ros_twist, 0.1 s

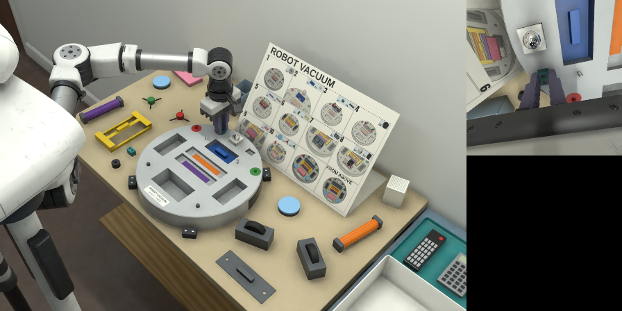R 763 -38 872, 0 0 -100, -99 14 0, 15. Base. Camera -98 -742 1906, 55 42 -72, 61 -79 0

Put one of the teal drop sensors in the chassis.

twist: {linear: {x: 0.000, y: 0.000, z: 0.000}, angular: {x: 0.03, y: 0.01, z: 0.00}}
gripper: {position: 0.025}
cmd_vel: {linear: {x: 0.000, y: 0.000}, angular: {z: 0.00}}
